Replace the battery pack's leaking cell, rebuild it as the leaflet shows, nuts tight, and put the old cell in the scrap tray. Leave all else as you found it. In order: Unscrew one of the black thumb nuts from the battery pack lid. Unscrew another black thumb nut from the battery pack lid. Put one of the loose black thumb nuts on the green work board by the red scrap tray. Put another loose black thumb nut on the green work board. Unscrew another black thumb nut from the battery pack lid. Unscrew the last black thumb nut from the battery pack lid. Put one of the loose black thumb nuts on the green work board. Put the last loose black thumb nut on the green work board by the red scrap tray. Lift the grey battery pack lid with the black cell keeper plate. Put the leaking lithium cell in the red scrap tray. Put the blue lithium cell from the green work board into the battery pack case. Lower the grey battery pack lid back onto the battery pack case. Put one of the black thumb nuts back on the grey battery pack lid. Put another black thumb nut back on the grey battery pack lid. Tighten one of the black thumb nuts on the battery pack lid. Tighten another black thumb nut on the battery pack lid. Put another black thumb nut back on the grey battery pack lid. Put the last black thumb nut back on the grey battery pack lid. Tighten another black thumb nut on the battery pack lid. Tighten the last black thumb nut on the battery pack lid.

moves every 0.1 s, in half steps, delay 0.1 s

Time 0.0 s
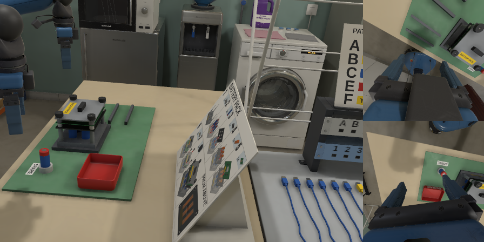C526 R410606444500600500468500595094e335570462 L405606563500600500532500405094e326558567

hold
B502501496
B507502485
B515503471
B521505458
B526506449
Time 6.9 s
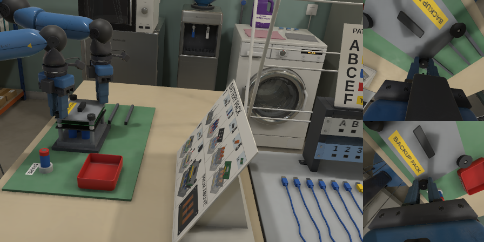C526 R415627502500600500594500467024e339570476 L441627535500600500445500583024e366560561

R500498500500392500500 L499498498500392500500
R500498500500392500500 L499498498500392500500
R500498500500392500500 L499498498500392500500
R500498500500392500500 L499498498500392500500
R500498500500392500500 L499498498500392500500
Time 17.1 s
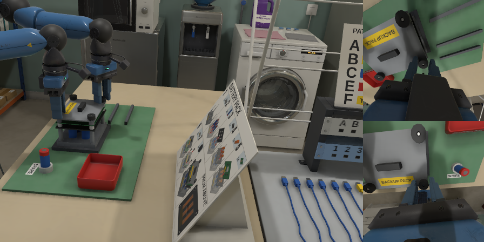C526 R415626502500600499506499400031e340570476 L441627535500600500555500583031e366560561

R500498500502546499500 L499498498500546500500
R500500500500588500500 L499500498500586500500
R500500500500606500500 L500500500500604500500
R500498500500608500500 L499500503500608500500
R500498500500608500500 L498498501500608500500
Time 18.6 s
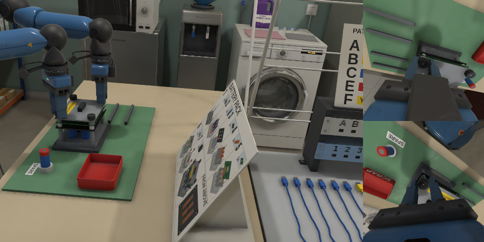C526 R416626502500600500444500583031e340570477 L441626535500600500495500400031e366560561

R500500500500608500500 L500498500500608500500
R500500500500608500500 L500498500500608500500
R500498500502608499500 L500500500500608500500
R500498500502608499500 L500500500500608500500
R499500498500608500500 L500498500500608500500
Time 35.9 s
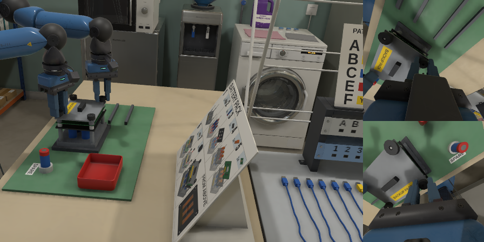C526 R415626502500600500470500405024e340570476 L441626535500600500581500558024e366560561

R500496500500442500500 L498496501500440500500
R500492500500480500500 L500492500
R500492500 L500492500
L500496500500500500500
hold
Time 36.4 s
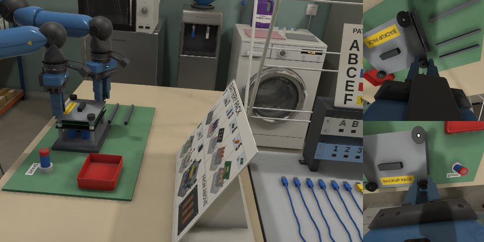C526 R416625502500600500506500400024e340570476 L441625535500600500555500583024e366560561

hold
R500484500 L498482501
R502470493500506500500 L498468507500506500500
R510474472500544500500 L495476529500536500500
R517488448500586500500 L488490552500568500500
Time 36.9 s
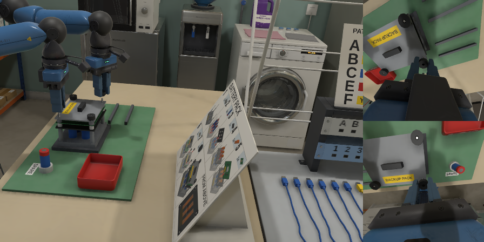C526 R416621500500600500499500400024e340570476 L441620537500600500560500580024e365561561

R523498436500604500500 L485498564500580500500
R526502432500606500500 L487504570502582499500
R525504430500606500500 L486506572502584499500
R525506429498606501500 L484506573501584502500
R523508431498606501500 L485510570501584502500
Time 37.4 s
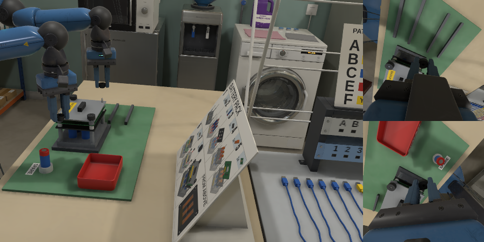C526 R423621480500600500411500454024e344569471 L437621557500600500600500508024e358565570

R524512433498606501500 L487514568500584500500
R522522438499606498500 L487526561502584499500
R520534445499608498500 L490536554502584499500
R515546455500608500500 L493548542500584500500
R512552466500606500500 L493554530500584500500
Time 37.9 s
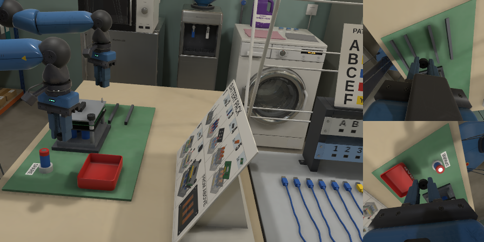C526 R428627465500600500410500543024e348568468 L434628572500600500580500441024e355567574

R506558481498606501500 L495558516500584500500
R503560491498606501500 L497560509500584500500
R501560497499606498500 L499558504501584497500
R500558500499600498500 L500556500501578497500
R498550501500562500500 L499548498500548500500
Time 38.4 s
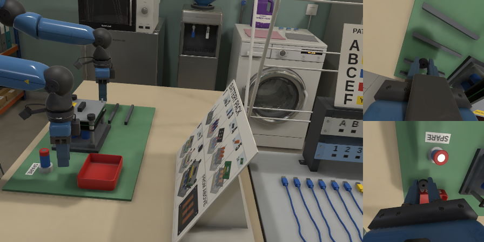C526 R430646461500600500497500600024e353566466 L433646575500600500507500400024e356566576

R500540500500520500500 L500538500500516500500
R500528500 L500526500
R498518501 L500518500
R500510500 L500510500
R500506500500500500515 L500506500500500500514
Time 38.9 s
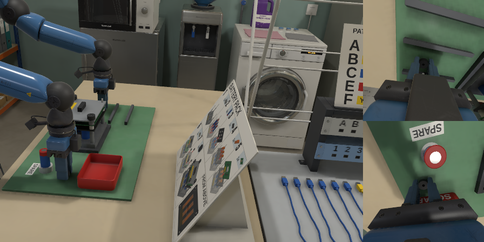C526 R430653461499600500506500600024e356564466 L434653575500600500500500400024e359565576

hold
hold
hold
hold
hold
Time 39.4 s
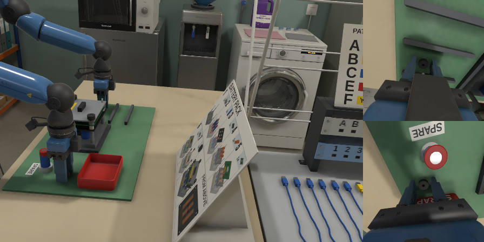C526 R430653461499600500506500600039e356564466 L434654575500600500500500400038e360565576

hold
hold
hold
R500474500 L498472501
R500446500500506500500 L500444500500508500500
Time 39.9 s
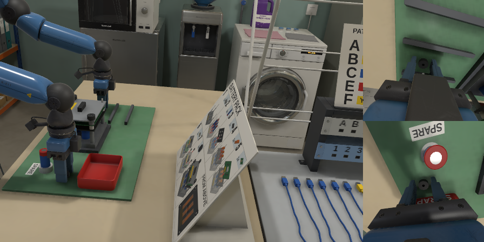C526 R430653461499600500506500600039e356564466 L433653575500600500500500400038e360565576

R498426501499536498500 L500424500500546500500
R498416501500568500500 L497414499500586500500
R500412506502582499500 L496410493500604500500
R503414514500584500500 L492414484500608500500
R508422531501586502500 L487422466501608502500
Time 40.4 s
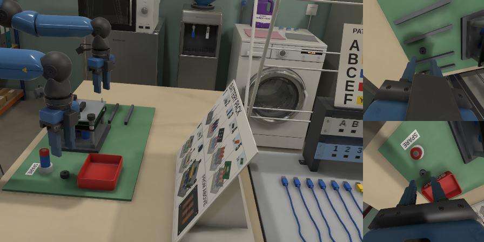C526 R430631462501600500553500585039e350567466 L433631574501600500440500420038e353568576

R515434552501586502500 L479436450501608502500
R518456568501584502500 L472458434501608502500
R520472580500584500500 L468476422500608500500
R519486584500584500500 L464488417500608500500
R520492584502584499500 L464494417501608502500
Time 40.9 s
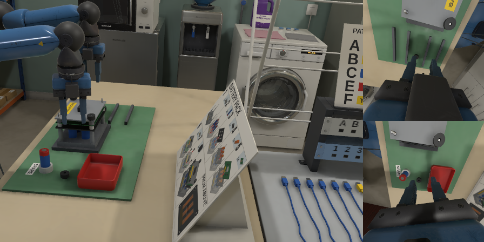C526 R435618479500600500598500520039e354565471 L426618558501600500400501509038e348569572

R518496580502584499500 L467496420499608503500
R520496571500584500500 L470496428498606501500
R516498556500584500500 L475498445498606501500
R509498539502584499500 L484498463500606500500
R503498522502584499500 L491498478500606500500
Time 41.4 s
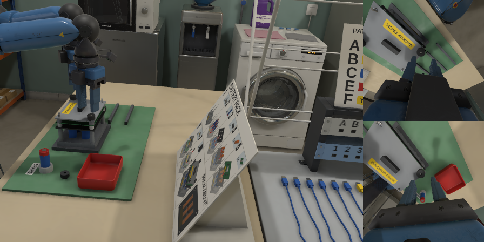C526 R439617498500600500583500444039e361561479 L418617539500600500457500590038e344570567

R502498512500578500500 L494498487498598501500
R503498508500548500500 L497500491498562501500
L498500494
R501500502500502500500
hold
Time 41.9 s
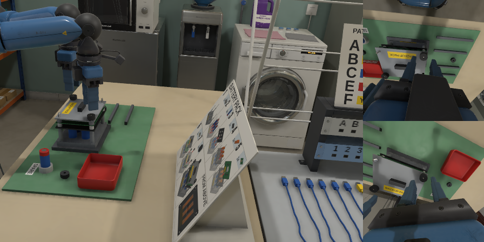C526 R440617501500600500549500413039e363560481 L417617536500600500513500599038e344570566

hold
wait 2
R499522498 L500522500
R499542498 L500542500
R498542501 L501540502
R500530500 L501528502
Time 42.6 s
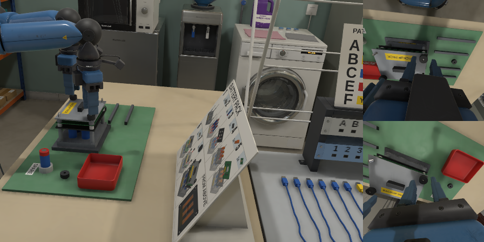C526 R440622501500600500550500413039e363559481 L417622536500600500513500599038e343570567

R500518500 L500520500
R500510500 L499512498
hold
hold
R500500500500500500462 L498498501500500500462
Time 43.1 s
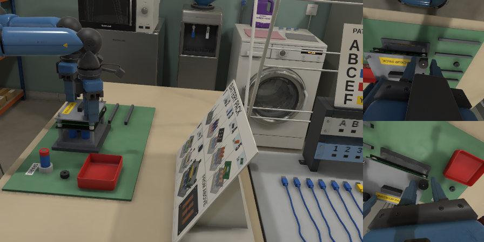C526 R440627501500600500550500413039e363559481 L417627536500600500512500599038e343570567

hold
hold
L500500500
hold
hold
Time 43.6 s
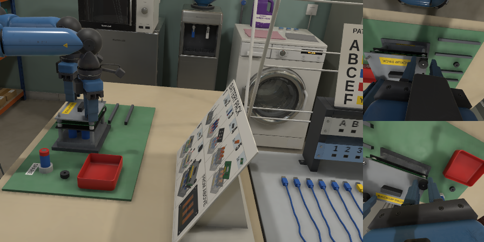C526 R440627501500600500550500413024e363559481 L417627536500600500512500599038e343570567

hold
hold
hold
hold
R500498500499456498500 L500500500500456500500
R500498500499410498500 L500500500500410500500
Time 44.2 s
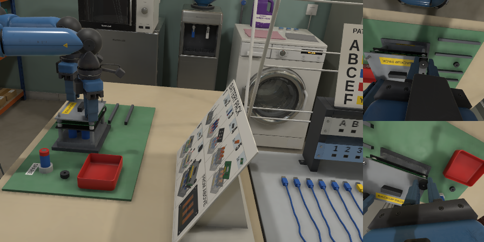C526 R440627501500600500553500415023e363559481 L417627536500600500508500600024e343570567

R500498500500392500500 L500500500500392500500
R500498500500390500500 L500500500500390500500
R500498500500392500500 L500500500500392500500
R500498500502392499500 L500498500500392500500
R500498500502392499500 L500498500500392500500
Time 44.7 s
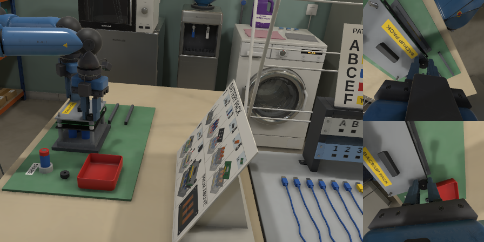C526 R440627501500600500599500490023e363559481 L417627536500600500426500568024e343570567

R499498498500392500500 L500498500500392500500
R500498500500392500500 L500498500500392500500
R500498500500392500500 L500500500500392500500
R500498500500392500500 L500500500500392500500
R500498500500392500500 L500498500500392500500
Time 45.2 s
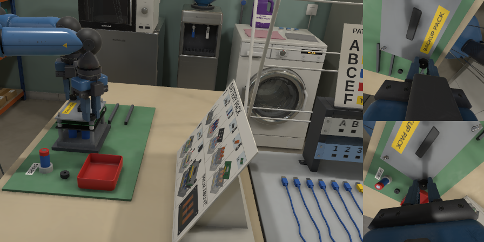C526 R440627501500600500552500586023e363559481 L417627536500600500407500462024e343570567

R500498500500392500500 L500498500500392500500
R500498500500392500500 L500498500500392500500
R500498500500392500500 L500498500500392500500
R500498500500392500500 L500500500500392500500
R500498500500392500500 L500500500500392500500
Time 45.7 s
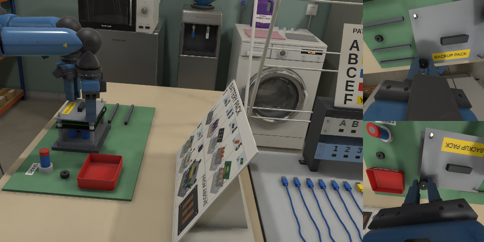C526 R440627501500600500463500593023e363559481 L417627536500600500474500403024e343570567

R500498500500392500500 L500498500500392500500
R500498500500392500500 L500498500500392500500
R500498500500392500500 L500498500500392500500
R500498500500392500500 L500498500500392500500
R500498500500390500500 L500500500500390500500
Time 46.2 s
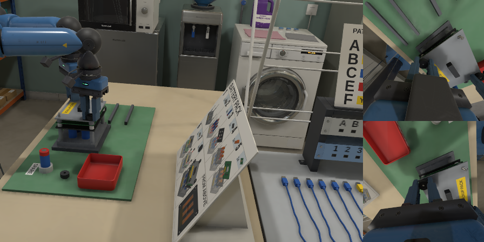C526 R440627501500600500400500506023e363559481 L417627536500600500576500436024e343570567

R500498500500392500500 L500500500500392500500
R500498500500392500500 L500498500500392500500
R498498501500392500500 L500498500500392500500
R498498501500392500500 L500498500500392500500
R498498501500392500500 L500498500500392500500
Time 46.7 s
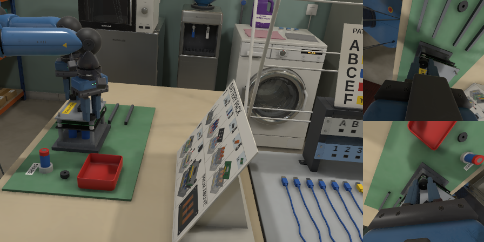C526 R440627501500600500444500417023e363560481 L417627536500600500595500533024e343570567

R498498501500400500510 L500500500500400500510
R498498501500438500508 L500500500500438500507
R498498501500478500500 L500500500500478500500
hold
R500500500500508500500 L500500500500508500500
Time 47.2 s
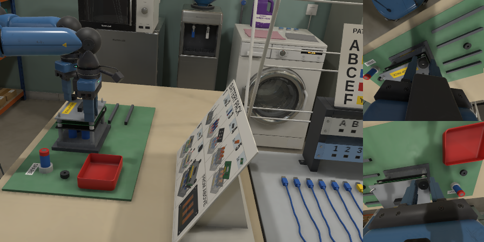C526 R440626501500600500500500400033e363560481 L417627536500600500560500580034e343570567

R500500500500546500500 L500498500500546500500
R500500500500586500500 L500498500500586500500
R500500500500604500500 L498500501500604500500
R500498500500608500500 L498500501500608500500
R500498500500610500500 L500500500500610500500
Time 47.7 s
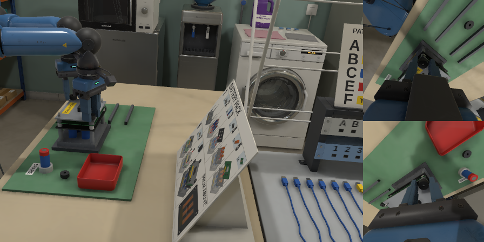C526 R440627501500600500448500415031e363560481 L417627536500600500593500537031e343570567

R500500500500608500500 L500498500500610500500
R500500500500608500500 L500498500500608500500
R500500500500608500500 L500500500500608500500
R498500501500608500500 L500500500500608500500
R498498501500608500500 L498500501500608500500
